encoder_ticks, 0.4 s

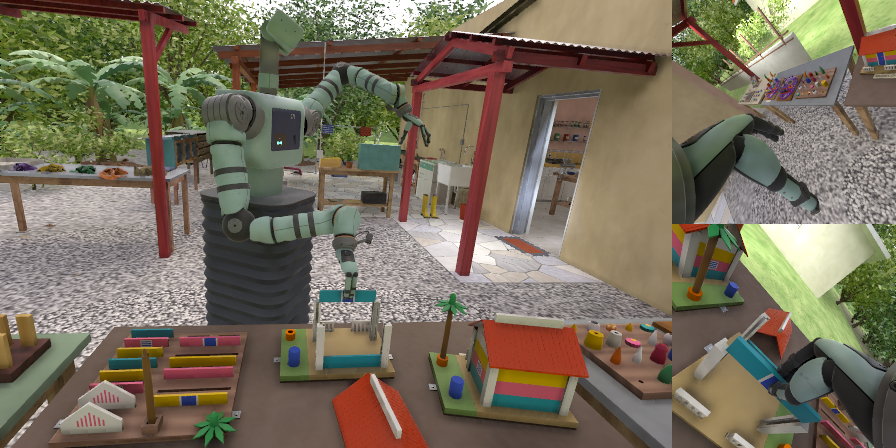R joints 11 12 -20 98 18 -121 121, 421 -260 859, 0 -3 -100, 48 -88 2, 2, tips 13 31 104, 18 45 105, 4 45 105. L joints -12 135 11 115 117 -42 49, 435 355 1231, 0 0 -100, -100 0 0, 81, tips 13 10 103, 18 -89 104, 3 -90 105. Torso joints 367. Base. Camera 679 -1042 1280, -35 90 -27, 92 38 6
2179,2187,1821,3160,2255,667,3419,2,13,31,104,18,45,105,4,45,105,1913,3580,2177,3351,3378,1567,2608,81,13,10,103,18,-89,104,3,-90,105,367,0,0,2048

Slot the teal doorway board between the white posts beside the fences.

2178,2191,1815,3148,2250,684,3421,0,14,42,100,17,37,102,4,42,103,1913,3580,2177,3351,3378,1567,2608,81,13,10,103,18,-89,104,3,-90,105,367,0,0,2048
